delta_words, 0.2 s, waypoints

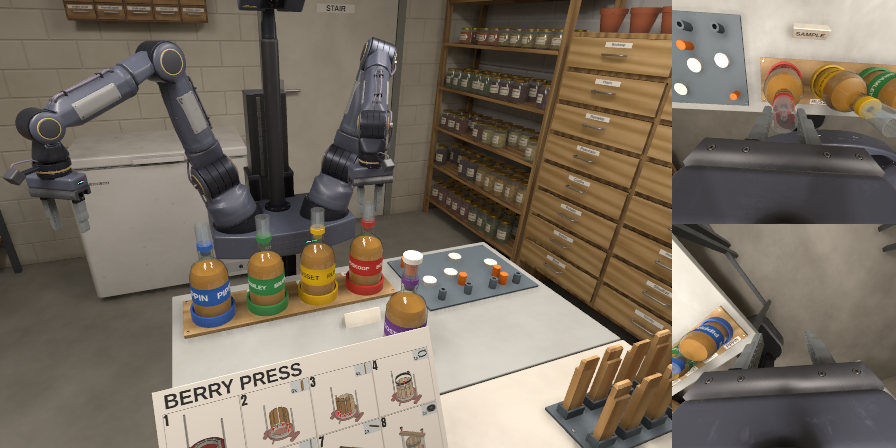R -595 416 836, 0 100 0, -99 0 16, 60. L 96 444 1026, 0 100 -1, -95 0 -31, 35. Base. Camera 1447, 1 43 90, 100 -2 0

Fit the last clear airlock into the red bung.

R right 0 L left 1 away 1 open 13 B500500500
